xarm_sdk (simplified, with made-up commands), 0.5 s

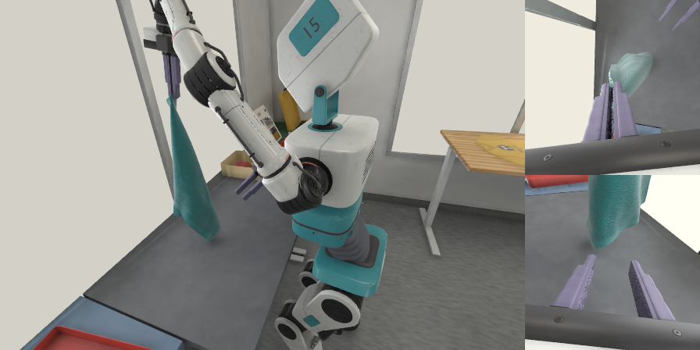R 414 3 120, 37 81 -45, 91 -41 0, 50. L 488 175 566, 25 -2 -97, -90 -36 -23, 4. Base. Camera -137 683 676, 48 -74 -47, -86 -51 -6
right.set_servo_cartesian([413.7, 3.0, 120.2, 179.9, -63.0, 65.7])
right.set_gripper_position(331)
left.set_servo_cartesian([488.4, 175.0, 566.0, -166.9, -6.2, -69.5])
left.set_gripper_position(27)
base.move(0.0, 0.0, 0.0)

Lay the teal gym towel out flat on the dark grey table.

right.set_servo_cartesian([422.5, -0.3, 117.6, 179.9, -63.1, 68.6])
left.set_servo_cartesian([488.2, 175.2, 569.6, -165.6, 0.4, -97.5])
left.set_gripper_position(0)
base.move(-0.2, 0.0, 0.0)
